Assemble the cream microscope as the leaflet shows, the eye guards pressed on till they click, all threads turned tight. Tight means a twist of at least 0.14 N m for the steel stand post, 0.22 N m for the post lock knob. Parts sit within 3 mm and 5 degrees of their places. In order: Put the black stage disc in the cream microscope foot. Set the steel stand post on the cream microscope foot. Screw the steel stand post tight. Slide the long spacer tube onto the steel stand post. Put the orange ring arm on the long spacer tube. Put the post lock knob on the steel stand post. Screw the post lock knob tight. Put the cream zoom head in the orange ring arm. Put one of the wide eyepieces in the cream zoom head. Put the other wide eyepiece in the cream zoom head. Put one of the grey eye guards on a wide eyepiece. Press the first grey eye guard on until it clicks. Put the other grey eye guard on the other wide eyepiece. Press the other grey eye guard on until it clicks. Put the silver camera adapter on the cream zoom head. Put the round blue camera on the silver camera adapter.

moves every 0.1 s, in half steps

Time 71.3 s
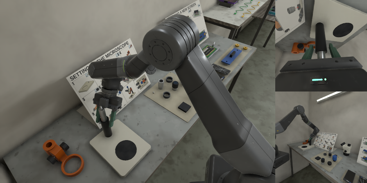C546 R458665364479582447593500462054e517555342

R512464521
R514454527
R512452528
R513450529
R511452530503496501500
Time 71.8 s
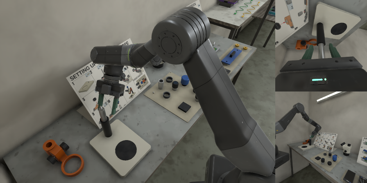C546 R461653372479582447593500463054e522551343

R500456530505492502500
R486464526508488505500
R459480521513480508500
R432496518519472510540
R417510505524466513540
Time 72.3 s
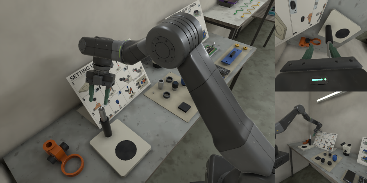C546 R450647379482587454598510482054e518554344

R412518487528460513540
R412522464532452512540
R413528442534444513540
R419528427534440511524
R427526420532438507500
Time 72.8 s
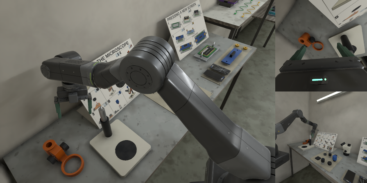C546 R426654366491596475591518536110e503562332

R435526415532440506500
R438528412529442502500
R442534415525446499500
R447542423522452496500
R461544444516464496500
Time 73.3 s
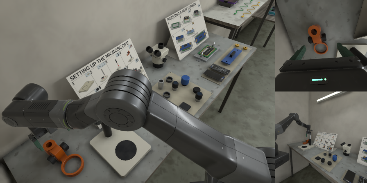C546 R410664344499600496561503579110e491571314

R476542464510476498500
R490530484504486501500
R498518494503494501500
hold
R503500501500500500500
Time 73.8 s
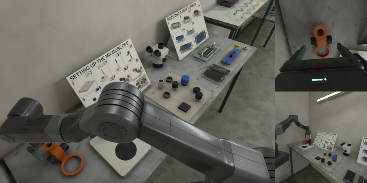C546 R407671340500600500553500585110e487576310

R503498501
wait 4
R503498501
hold
hold
hold
R503518501
R503540501
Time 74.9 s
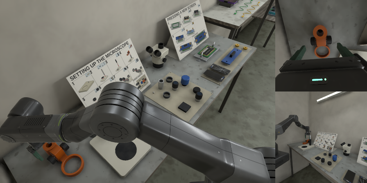C546 R407672341500600500553500585110e487577310

R500556500
R502558499
R502552499
R503542501
R503532501
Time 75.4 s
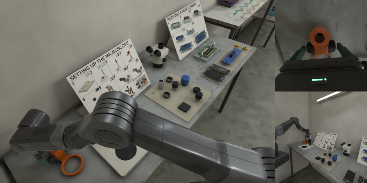C546 R407687341500600500553500585110e483584311

R502524499
R502512499
R502504499
hold
R502498499500500500460
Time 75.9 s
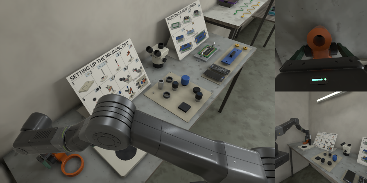C546 R407691341500600500553500585110e482586311

R502498499500500500460
R503498501500500500460
R503498501500500500460
R503498501500500500460
R502498499500500500490
R502498499500500500490
R502498499500500500490
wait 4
R503476501
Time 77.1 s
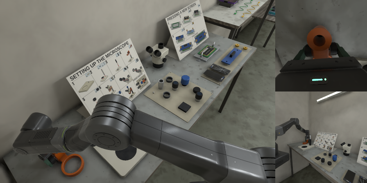C546 R407691341500600500553500585092e482586311

R505450502
R515420505501502502500
R531400508501506502500
R550390514500506500500
R564392519500506500500
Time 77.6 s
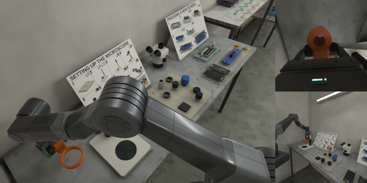C546 R414670343500600500556500583092e491570311

R574398522500508500500
R578402523500508500500
R581406524500508500500
R585408524499508498500
R589410528499508498500
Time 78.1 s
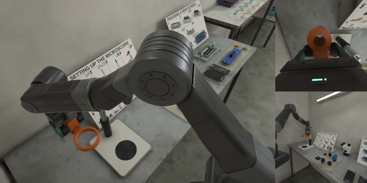C546 R435645349500600500562500579092e511547312

R589414528500508500500
R590418527500508500500
R590426525500508500500
R580446522502506499500
R567470521
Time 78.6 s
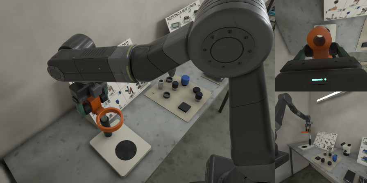C546 R459625356499600500567500574092e532532311

R548498515499502498500
R531520510
R516524503500502500500
R508518499
R504506499
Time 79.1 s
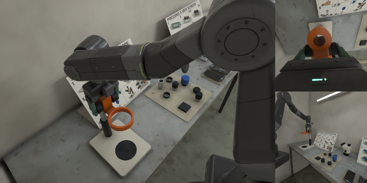C546 R466629358500600500568500573092e536530312

R502500499
hold
hold
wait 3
R502508499
R502522499
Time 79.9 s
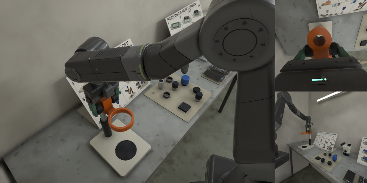C546 R466631358500600500568500573092e535531312

R502526499
R502520499
R502516499
R501512497
R501508497
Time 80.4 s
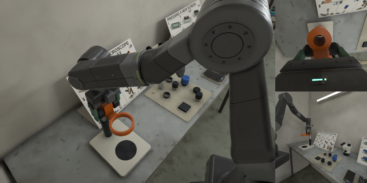C546 R466638358500600500568500573092e532532313

R502506499
R502502499
R502498499
hold
hold
R502514499
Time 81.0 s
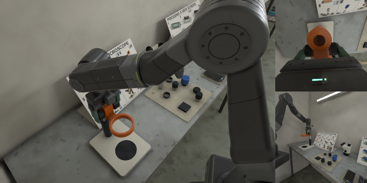C546 R466639359500600500568500573092e532533314

R502534499
R502546499
R502544499
R502536499
R504526499
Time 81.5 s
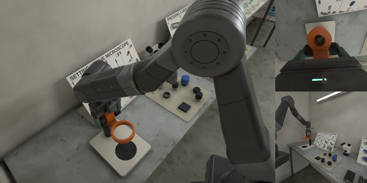C546 R466651358500600500568500573092e526536316

R502518499
R502514499
R502506499
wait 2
R502500499500500500516
hold
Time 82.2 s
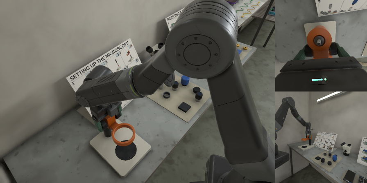C546 R466655358500600500568500573092e524538317

hold
hold
hold
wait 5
R501498497
hold
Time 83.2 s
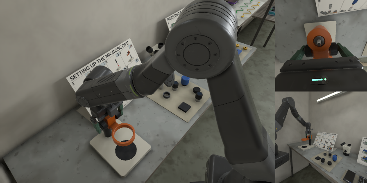C546 R466655358500600500568500573108e524538317

hold
hold
R502476499
R502454499
R502444499
R502442499
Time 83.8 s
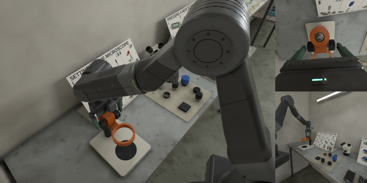C546 R466647358500600500568500573108e528535315

R502442499
R505448502
R521460512
R539474524500502500500
R562494542
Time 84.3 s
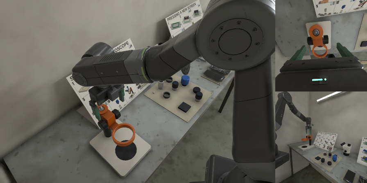C546 R470635361500600500569500573108e535531314

R581510554500502500460
R592520560500504500460
R595528563502504499460
R595534563502504499468
R595536563500504500500
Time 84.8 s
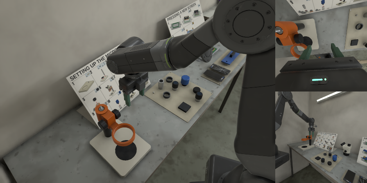C546 R495642378500600500571500571068e544529321

R595538563500504500500
R593538564502506499500
R593538562502506499500
R594538562502504499500
R595538563502504499500
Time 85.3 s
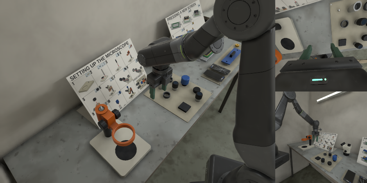C546 R521653396499600500574501567066e549532334

R593538562501506497500
R593538562
R593538562500504500500
R593538562500506500500
R593538562502506499500
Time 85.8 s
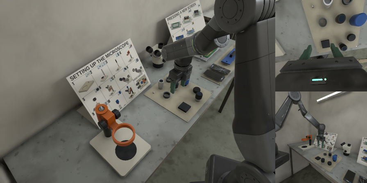C546 R547664414499600499577501564066e556538351

R593538562
R593540562502504499500
R589542559
R584542555502502499500
R567536544501502497500
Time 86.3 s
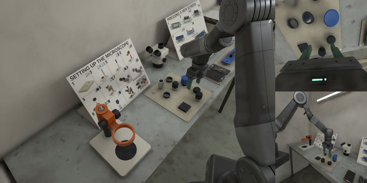C546 R572676431499600500579501561066e567549367

R548530532
R528522518502502499500
R513514508
hold
R499500498500500500500
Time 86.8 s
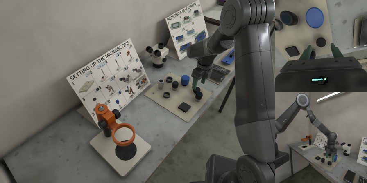C546 R579681436500600500580500560066e571555373

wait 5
R499498498
hold
hold
R499518498
R499534498
R499540498
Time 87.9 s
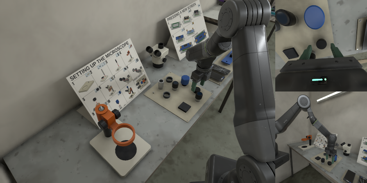C546 R579686436500600500580500560066e570557375

R499534498
R499528498
R499522498
R501512497
hold
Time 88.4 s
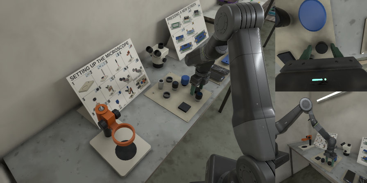C546 R579693436500600500580500560066e570561379

hold
R499498498500500500460
R499498498500500500460
R499498498500500500460
hold
R500498500500500500460
R502500499500500500490
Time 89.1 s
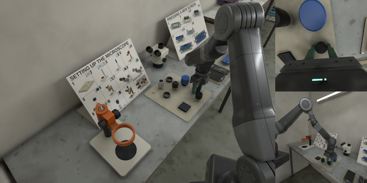C546 R579692436500600500580500560041e570561378

R501500497500500500490
R499498498500500500490
R499498498
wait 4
R499482498
R494462494502496499500
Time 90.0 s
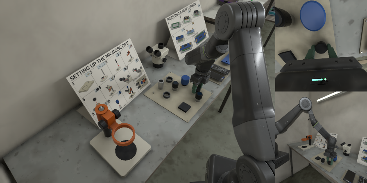C546 R578690436500600500580500560041e570560378

R474454482500482500500
R451454469500468500500
R427450456500454500500
R410444445500442500500
R404444441500432500500
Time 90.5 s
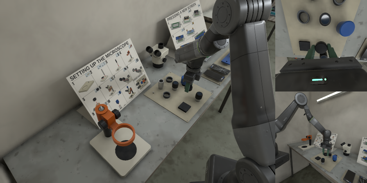C546 R560676425500600501548499587041e562549366

R402448442498426501500
R402450440498420501500
R402450440500416500500
R402450440500414500500
R402450440498410501500
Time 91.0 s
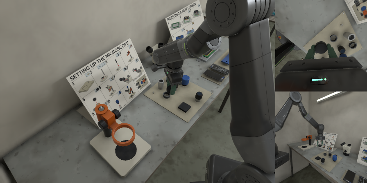C546 R533662409501600501471500596041e551538348

R402450440498408501500
R402448442500408500500
R401448442501408502500
R402450440499408503500
R402450440498410501500
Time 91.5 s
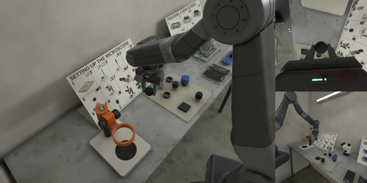C546 R505649393500600501407500538041e544533332

R402450440500412500500
R402450440500414500500
R402450440498418501500
R402454440498422501500
R402458440498428501500
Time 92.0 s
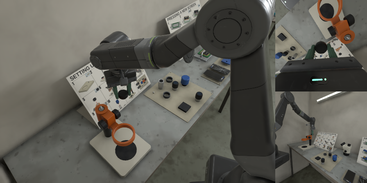C546 R477636377501600501408501460041e537532321

R405466443499438503500
R413476448501448502500
R434494460500462500500
R458508473498474501500
R480516486499486503500
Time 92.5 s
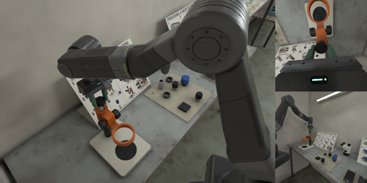C546 R458633366500600500430500428041e528536317

R494516496501494502500
R499510498
hold
R502500499500500500500
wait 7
R504498499
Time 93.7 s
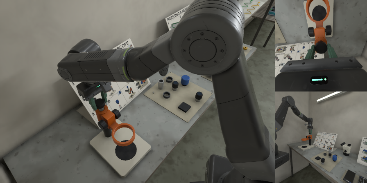C546 R458635366500600500432500427041e526537317

hold
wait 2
R503500501
R503504501
R503506501
R502504499
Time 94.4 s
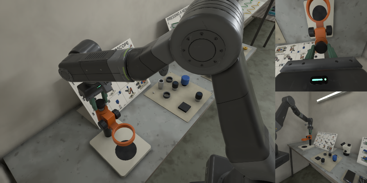C546 R458636366500600500432500427041e526537318

R502504499
R502504499
hold
hold
R504494499
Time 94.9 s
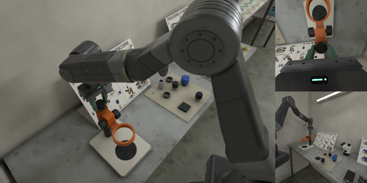C546 R458637366500600500432500427041e526537318

R504486499
R502488499
hold
hold
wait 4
R502500499
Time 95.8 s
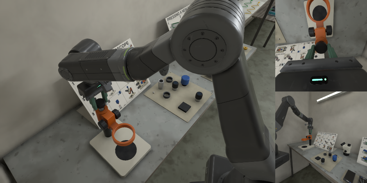C546 R458636366500600500432500427041e527537317

R501502497
R501504497
R502504499
R502506499
R502506499
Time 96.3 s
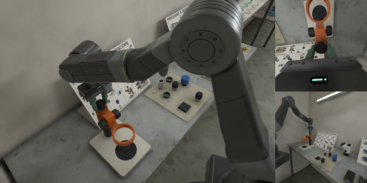C546 R458637366500600500432500427041e526537318

hold
hold
hold
R502506499
R502512499501508502500
R502510499500548500500
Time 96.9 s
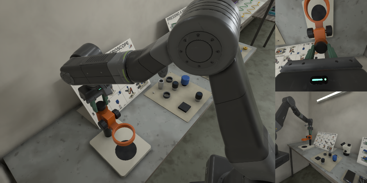C546 R458639366499600500426500432041e526537318

R502502499500592500500
R502502499500612500500
R502502499500616500500
R502502499500616500500
R502502499500616500500
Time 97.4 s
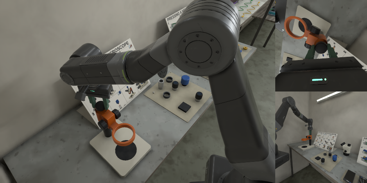C546 R458639366500600501405500531041e525538318

R502502499500616500500
R502502499500616500500
R502502499500616500500
R502502499500616500500
R502502499500616500500
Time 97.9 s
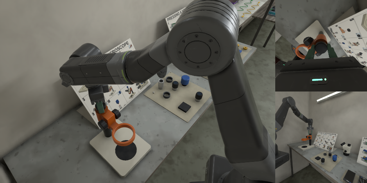C546 R458639366500600500484500599041e525538318

R502502499500618500500
R502502499500618500500
R502502499500616500500
R502502499500616500500
R502502499500616500500
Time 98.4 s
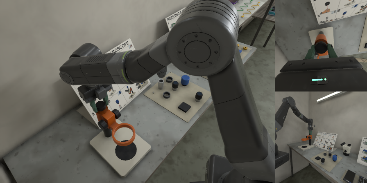C546 R458639366500600500582500558041e525538318

R502502499500616500500
R502502499500616500500
R502502499500616500500
R502502499500616500500
R502502499500616500500
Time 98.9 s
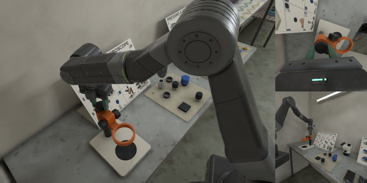C546 R458639366500600499589500454041e525538318

R502502499500616500500
R502502499500616500500
R502502499500616500500
R502502499500616500500
R502502499500610500500
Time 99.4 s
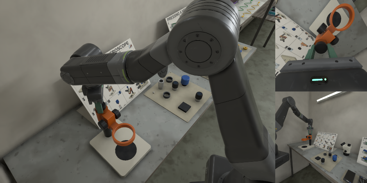C546 R458639366499600500499500400041e525538318

R502502499500568500500
R502502499500524500500
hold
hold
R502502499500500500513
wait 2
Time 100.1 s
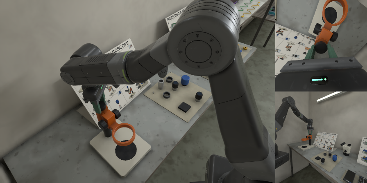C546 R458639366499600500479500402041e525538318

hold
R502498499500492500500
R504494499500452500500
R502494499500408500500
R502496499500390500500
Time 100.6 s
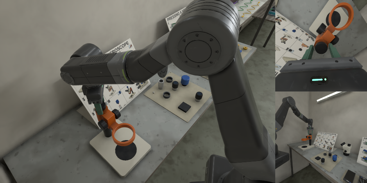C546 R458639366500600500515500401054e525538318

R501498497500388500500
R501498497500388500500
R502498499500388500500
R502500499500386500500
R502500499500386500500
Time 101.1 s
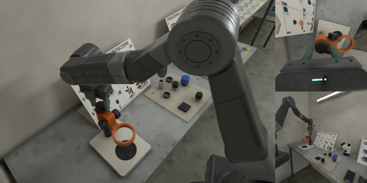C546 R458639366500600500594500467054e525538318

R502498499500388500500
R502498499500388500500
R502498499500388500500
R501500497500388500500
R501500497500386500500
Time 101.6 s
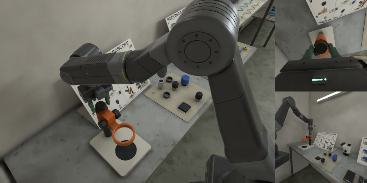C546 R458639366500600500574500568054e525538318

R502498499500386500500
R502498499500388500500
R502498499500388500500
R502498499500386500500
R502498499500386500500
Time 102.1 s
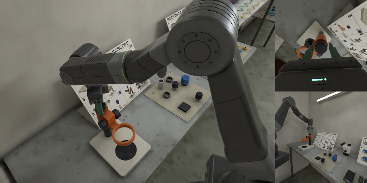C546 R458639366500600500474500597054e525538318

R504500499500388500500
R502500499500388500500
R501498497501388502500
R501498497501388502500
R502498499500386500500
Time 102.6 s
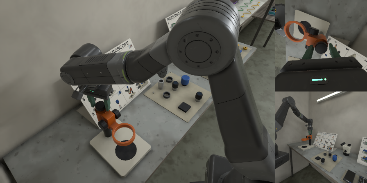C546 R458639366500600500403500523054e525537318

R502498499500386500500
R502498499500388500500
R502498499500396500460
R502498499500436500460
R502500499500478500460
